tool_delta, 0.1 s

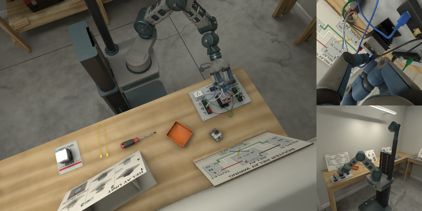R 281 1029 509, 30 48 -82, 93 4 36, 1, tips 0 -13 159, -23 0 98, 0 7 154, 12 0 135. Base. Camera 1996, -7 92 38, 100 7 0

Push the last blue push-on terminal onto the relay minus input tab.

R502500501502500499499t500509496i499500501m500491495r502500499 B500500500
